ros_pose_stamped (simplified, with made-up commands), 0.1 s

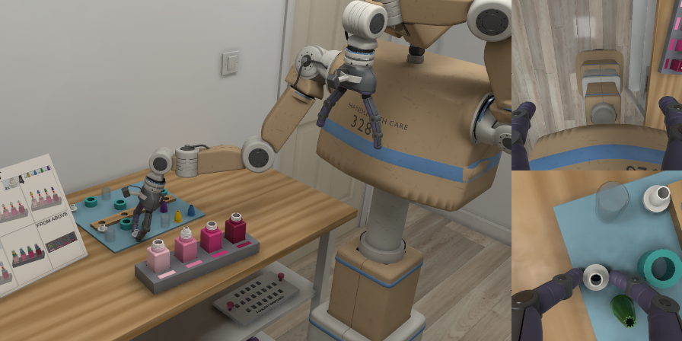R 414 -568 25, 30 -12 -95, -36 -93 0, 26, tips 0 -22 147, 0 20 147. L 283 19 509, 0 0 -100, 0 -100 0, 126, tips 0 75 146, 0 -74 147. Base. Camera 1285 671 973, -67 -60 -44, -70 72 7
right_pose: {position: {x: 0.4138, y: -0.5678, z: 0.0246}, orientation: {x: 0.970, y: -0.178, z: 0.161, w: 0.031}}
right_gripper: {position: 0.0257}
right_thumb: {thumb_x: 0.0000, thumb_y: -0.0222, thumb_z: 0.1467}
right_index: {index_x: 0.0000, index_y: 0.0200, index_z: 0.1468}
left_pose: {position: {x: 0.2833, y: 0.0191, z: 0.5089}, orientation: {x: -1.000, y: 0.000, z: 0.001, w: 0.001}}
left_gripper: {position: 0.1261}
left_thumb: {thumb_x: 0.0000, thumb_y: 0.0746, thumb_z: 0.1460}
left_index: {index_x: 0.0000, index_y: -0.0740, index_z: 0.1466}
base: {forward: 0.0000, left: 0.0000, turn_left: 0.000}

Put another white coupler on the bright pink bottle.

right_pose: {position: {x: 0.4141, y: -0.5678, z: 0.0255}, orientation: {x: 0.970, y: -0.178, z: 0.161, w: 0.031}}
right_gripper: {position: 0.0086}
right_thumb: {thumb_x: 0.0000, thumb_y: -0.0143, thumb_z: 0.1437}
right_index: {index_x: 0.0000, index_y: 0.0112, index_z: 0.1439}
left_pose: {position: {x: 0.2834, y: 0.0193, z: 0.5090}, orientation: {x: -1.000, y: 0.000, z: 0.001, w: 0.001}}
base: {forward: 0.0001, left: 0.0000, turn_left: 0.000}
